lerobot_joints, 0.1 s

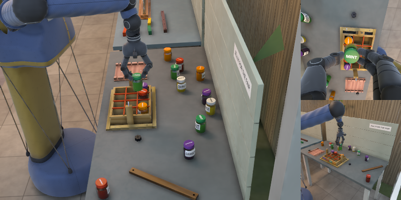R joints 122 46 -121 116 -75 17 -39, 685 -283 251, 0 -1 -100, -96 -26 1, 36, tips 0 -29 176, 15 28 178, -15 29 178. Torso joints 694. Base. Camera 1214 -1734 1185, -25 78 -58, 96 27 -6
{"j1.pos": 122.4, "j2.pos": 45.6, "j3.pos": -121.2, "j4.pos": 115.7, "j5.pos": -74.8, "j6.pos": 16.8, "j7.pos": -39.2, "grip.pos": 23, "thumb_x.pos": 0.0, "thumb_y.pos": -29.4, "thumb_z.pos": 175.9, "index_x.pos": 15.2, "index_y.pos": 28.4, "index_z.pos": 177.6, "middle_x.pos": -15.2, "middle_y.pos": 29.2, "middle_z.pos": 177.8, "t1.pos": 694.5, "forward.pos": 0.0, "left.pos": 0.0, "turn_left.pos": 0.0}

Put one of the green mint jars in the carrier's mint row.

{"j1.pos": 119.7, "j2.pos": 42.6, "j3.pos": -121.0, "j4.pos": 115.6, "j5.pos": -72.1, "j6.pos": 15.1, "j7.pos": -36.0, "grip.pos": 14, "thumb_x.pos": 0.0, "thumb_y.pos": -17.8, "thumb_z.pos": 172.2, "index_x.pos": 15.2, "index_y.pos": 20.1, "index_z.pos": 174.9, "middle_x.pos": -15.2, "middle_y.pos": 18.9, "middle_z.pos": 175.2, "t1.pos": 693.4, "forward.pos": -0.1, "left.pos": 0.1, "turn_left.pos": 0.0}
